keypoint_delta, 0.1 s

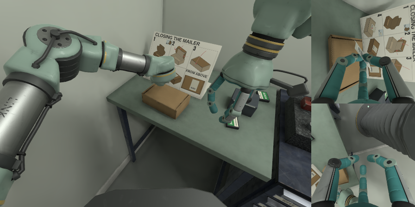R 169 272 249, -18 97 -13, -94 -21 -27, 24, tips 0 -20 146, 17 10 147, -17 10 147. L 19 393 590, -1 64 77, -1 -77 64, 0, tips 0 8 146, 6 -4 145, -6 -4 145. Base. Camera 572, 0 69 72, 100 0 0

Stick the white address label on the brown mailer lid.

R498503506503500502503501501t500500500i500500500m500500500 L499500499508501499506501499t500490495i490506494m510506494 B500500500
